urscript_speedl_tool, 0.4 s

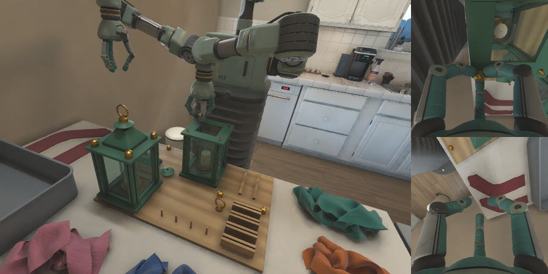R -307 170 753, 0 100 0, -98 0 -22, 34, tips 0 -25 146, 22 13 146, -22 13 146. L 10 321 699, 0 100 0, 15 0 -99, 16, tips 0 16 132, 13 -8 132, -15 -8 133. Base. Camera 530, 5 50 87, 100 -9 0

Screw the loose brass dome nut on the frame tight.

speedl(in_tool([0.000, 0.000, 0.000, 0.00, 0.00, 0.00]), a=5) # right
rq_move(193) # right
set_thumb([0.000, 0.000, 0.000]) # right
set_index([0.000, 0.000, 0.000]) # right
set_middle([0.000, 0.000, 0.000]) # right
speedl(in_tool([0.002, -0.001, 0.000, -0.01, 0.00, 2.09]), a=5) # left
rq_move(254) # left
set_thumb([0.000, -0.002, -0.002]) # left
set_index([-0.003, 0.002, -0.003]) # left
set_middle([0.007, 0.002, -0.004]) # left
set_base([0.000, 0.000, 0.000])
